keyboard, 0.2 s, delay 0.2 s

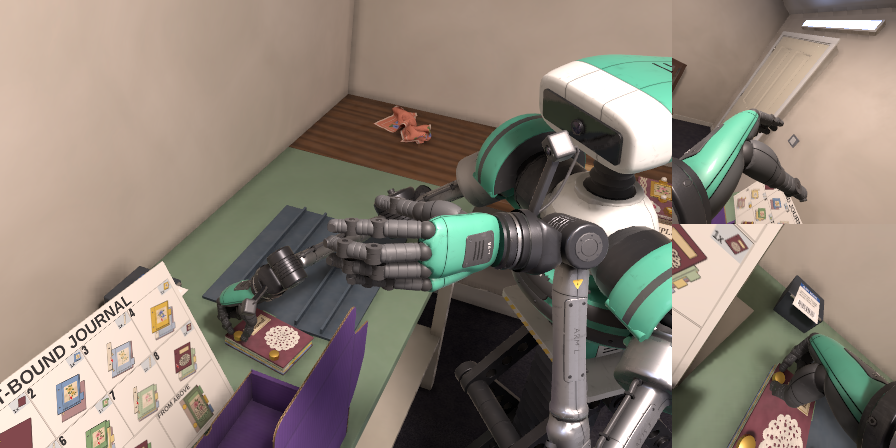R -145 932 975, 1 100 1, -90 0 44, 10, tips 19 28 124, 16 62 125, 7 45 63, -10 42 57, -22 42 51. L 51 370 563, -89 11 44, 45 22 86, 96, tips 15 12 123, 21 -106 124, 4 -106 125, -13 -107 122, -28 -104 102. Base. Camera 979, 3 56 83, 100 -6 0

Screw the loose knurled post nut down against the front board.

R> d1 w1 q22 z5 middle -1 0 4 ring 0 1 2 little 0 -1 3
